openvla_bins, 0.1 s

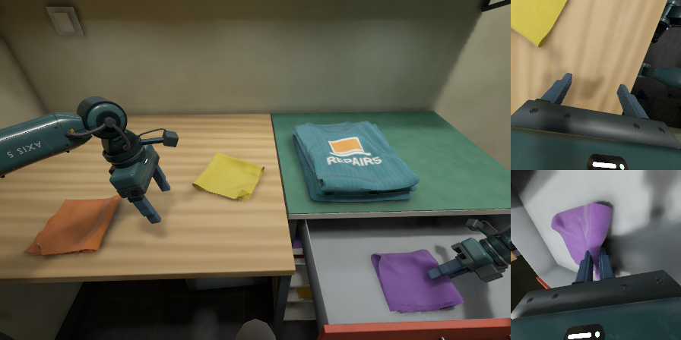R 446 260 616, -62 61 50, 78 47 40, 11. L -210 68 547, 22 75 63, 5 63 -77, 84. Base. Head 0 40. Camera 1296, 0 -77 -64

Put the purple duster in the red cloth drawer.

128 128 128 128 128 128 14 128 128 128 128 128 128 194 128 115 128 128 128
